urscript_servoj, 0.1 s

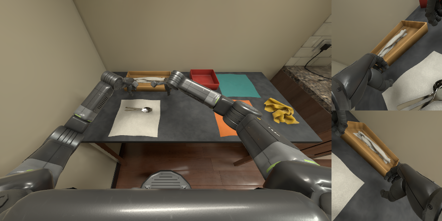R joints 63 14 -69 75 28 -66 50, 612 -11 86, 11 0 -99, 98 17 11, 33, tips 15 23 124, 21 71 126, 4 71 125, -12 71 122, -28 73 109. L joints 44 30 -36 85 32 -66 20, 611 217 85, 11 0 -99, -98 17 -11, 33, tips 15 -22 124, 21 -70 125, 4 -71 125, -13 -71 121, -28 -73 109. Torso joints 369. Base. Head 0 53. Camera 69 1 593, 60 0 -80, 0 -100 0
servoj([1.0964, 0.2401, -1.1996, 1.3159, 0.4826, -1.1577, 0.8771]) # right
rq_move(167) # right
set_thumb([0.015, 0.023, 0.124]) # right
set_index([0.021, 0.071, 0.126]) # right
set_middle([0.004, 0.071, 0.125]) # right
set_ring([-0.012, 0.071, 0.122]) # right
set_little([-0.028, 0.073, 0.109]) # right
servoj([0.7734, 0.5314, -0.6337, 1.4827, 0.5651, -1.1501, 0.3419]) # left
rq_move(167) # left
set_thumb([0.015, -0.022, 0.124]) # left
set_index([0.021, -0.070, 0.125]) # left
set_middle([0.004, -0.071, 0.125]) # left
set_ring([-0.013, -0.071, 0.121]) # left
set_little([-0.028, -0.073, 0.109]) # left
set_torso([0.369])
set_base([0.000, 0.000, 0.0000])
set_head([0.0005, 0.9182])

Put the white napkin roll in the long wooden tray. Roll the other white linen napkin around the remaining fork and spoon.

servoj([1.0872, 0.1634, -1.2092, 1.2577, 0.4742, -1.1762, 0.8928]) # right
set_thumb([0.015, 0.022, 0.124]) # right
set_index([0.021, 0.071, 0.125]) # right
set_ring([-0.012, 0.072, 0.122]) # right
set_little([-0.028, 0.074, 0.109]) # right
servoj([0.7462, 0.5819, -0.6130, 1.4753, 0.6272, -1.1406, 0.2966]) # left
set_index([0.021, -0.071, 0.125]) # left
